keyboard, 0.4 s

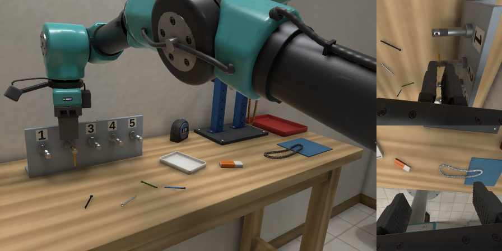R 217 93 893, 0 100 0, 62 0 78, 94. L -250 232 644, 0 100 0, -38 0 92, 11. Camera 347, 2 30 96, 100 -6 0

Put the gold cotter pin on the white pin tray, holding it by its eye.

L> a4 f18 s1
